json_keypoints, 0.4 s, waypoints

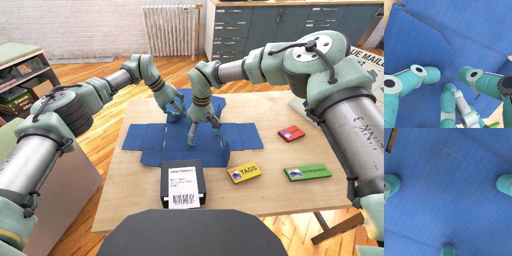R 574 -30 797, 0 0 -100, 0 100 0, 117, tips 0 -65 147, 57 33 146, -59 34 146. L 666 47 824, 6 -50 -87, 85 -43 31, 24, tips 0 21 147, 16 -9 146, -18 -10 147. Base. Head 0 44. Camera 106 1 1283, 71 0 -70, 0 -100 0
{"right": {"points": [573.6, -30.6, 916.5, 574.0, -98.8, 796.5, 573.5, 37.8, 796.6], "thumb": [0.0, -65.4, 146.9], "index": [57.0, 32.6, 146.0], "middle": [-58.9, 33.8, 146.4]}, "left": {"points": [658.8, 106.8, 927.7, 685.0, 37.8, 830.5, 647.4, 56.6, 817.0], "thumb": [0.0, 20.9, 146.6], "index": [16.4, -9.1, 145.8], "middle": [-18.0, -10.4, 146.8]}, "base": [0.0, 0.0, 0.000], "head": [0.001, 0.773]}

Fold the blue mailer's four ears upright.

{"right": {"points": [573.0, -31.3, 905.6, 573.5, -88.8, 785.2, 571.1, 27.5, 785.9], "thumb": [0.0, -58.7, 146.6], "index": [48.1, 28.1, 147.0], "middle": [-49.5, 29.1, 147.5]}, "left": {"points": [644.9, 187.5, 967.9, 671.4, 118.2, 871.0, 632.8, 137.5, 857.2], "thumb": [0.0, 21.5, 146.3], "index": [19.1, -11.3, 147.2], "middle": [-17.4, -10.4, 146.4]}, "base": [-0.5, 0.4, 0.000], "head": [-0.001, 0.772]}
